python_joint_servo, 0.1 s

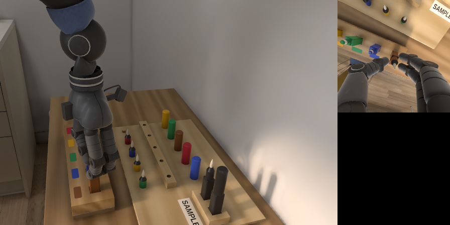R joints 128 30 -130 124 -57 16 -126, 628 -141 116, 0 0 -100, 56 -83 0, 24, tips 0 -24 176, 15 22 178, -15 22 178. Torso joints 592. Camera 718 -651 517, 11 87 -47, 99 -9 6
arm.servo_j([2.228, 0.522, -2.265, 2.170, -0.996, 0.283, -2.200])
arm.gripper.move(0.024)
arm.move_thumb(0.000, -0.024, 0.176)
arm.move_index(0.015, 0.022, 0.178)
arm.move_middle(-0.015, 0.022, 0.178)
torso.move(0.592)

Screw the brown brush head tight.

arm.servo_j([2.176, 0.557, -2.190, 2.167, -1.071, 0.269, -2.432])
arm.move_thumb(0.000, -0.025, 0.177)
arm.move_index(0.015, 0.023, 0.178)
torso.move(0.590)
